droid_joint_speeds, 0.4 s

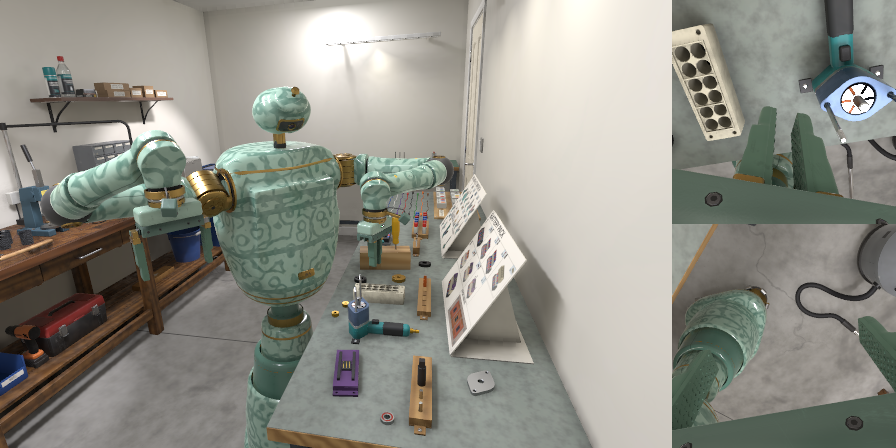R joints 152 85 -121 120 162 -141 91, 328 -412 325, 0 0 -100, 0 -100 0, 110. L joints 96 37 -92 131 123 -107 -38, 331 116 180, 0 -1 -100, 25 -97 1, 14. Torso joints 373. Base. Camera 1080 -610 613, -75 59 -29, 63 78 -4

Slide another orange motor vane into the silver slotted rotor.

[0.00, 0.00, 0.00, 0.00, 0.00, 0.00, 0.00, 0.00, -0.25, 0.85, -0.03, 0.24, -0.33, 0.08, -0.27, 0.87, 0.000, 0.000, 0.000, 0.000]
